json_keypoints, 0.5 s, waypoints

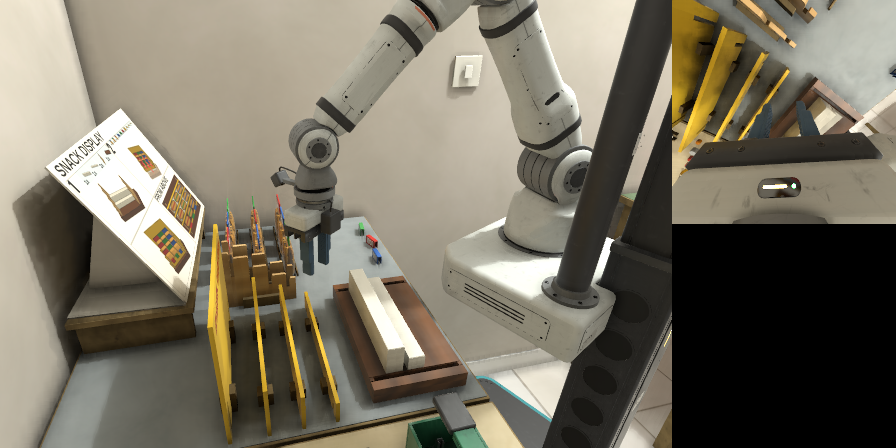R 245 462 129, 0 0 -100, 28 -96 0, 34. Base. Camera -288 836 537, 70 -55 -45, -62 -79 0
{"arm": {"points": [245.4, 461.4, 248.9, 237.8, 487.7, 128.9, 252.8, 435.3, 128.9]}, "base": [0.0, 0.0, 0.000]}

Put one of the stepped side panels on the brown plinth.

{"arm": {"points": [317.1, 480.9, 257.2, 299.7, 499.3, 137.3, 335.2, 463.4, 137.2]}, "base": [0.2, 0.0, 0.000]}
